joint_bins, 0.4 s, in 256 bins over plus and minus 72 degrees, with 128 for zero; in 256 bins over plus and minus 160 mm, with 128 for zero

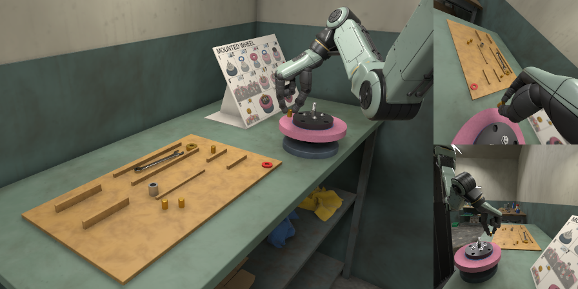R joints 33 32 81 41 -107 -74, 620 -201 146, 1 2 -100, 57 82 3, 1, tips 20 41 148, 22 69 150, 8 54 76, -14 51 67. Torso joints 734. Base. Camera -116 556 493, 75 -52 -41, -57 -83 0

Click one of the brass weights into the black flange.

136 131 133 125 133 147 0 128 128 128 128 128 128 128 128 128 128 128 128 128 128 128 128
